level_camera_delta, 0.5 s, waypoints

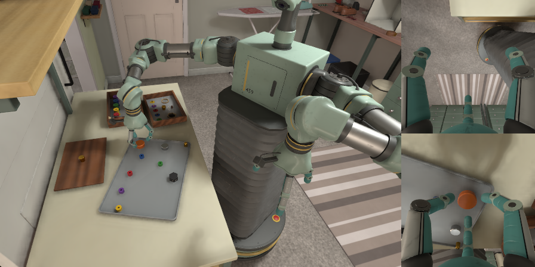R -254 722 769, 0 100 0, 31 0 95, 57, tips 0 -37 147, 32 18 147, -32 18 146. L 234 524 390, 0 100 0, -69 0 72, 142, tips 0 82 147, 71 -41 147, -71 -41 147. Base. Camera 764, 2 66 75, 100 -3 0

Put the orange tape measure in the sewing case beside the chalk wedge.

R500515500500500500501t500500500i500500499m499501500 L500500500500500500500 B500500500
